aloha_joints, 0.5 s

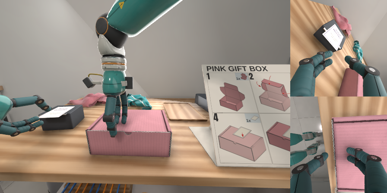R joints 121 18 -109 74 -57 64 -112, 459 79 100, -4 1 -100, 100 -2 -4, 46, tips 0 -35 145, 12 27 146, -12 29 146. L joints 12 13 18 131 -156 70 -40, 495 329 110, 89 -7 -45, 33 -59 74, 30, tips 0 24 145, 12 -23 147, -12 -23 147. Torso joints 470. Base. Head 0 15. Camera 201 0 249, 97 0 -26, 0 -100 0
[0.201, 0.231, 0.320, 2.284, -2.717, 1.227, -0.702, 0.24, 0.000, 0.024, 0.145, 0.012, -0.023, 0.147, -0.012, -0.023, 0.147, 2.103, 0.321, -1.896, 1.289, -0.990, 1.111, -1.947, 0.37, 0.000, -0.035, 0.145, 0.012, 0.027, 0.146, -0.012, 0.029, 0.146, 0.470, 0.000, 0.000, 0.000, 0.001, 0.261]

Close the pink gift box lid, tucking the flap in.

[0.262, 0.156, 0.336, 2.263, -2.875, 1.320, -0.391, 0.23, 0.000, 0.024, 0.145, 0.012, -0.023, 0.147, -0.012, -0.023, 0.147, 2.098, 0.316, -1.897, 1.284, -0.991, 1.109, -1.948, 0.37, 0.000, -0.035, 0.145, 0.012, 0.030, 0.146, -0.012, 0.029, 0.146, 0.470, 0.000, 0.000, 0.000, 0.000, 0.261]
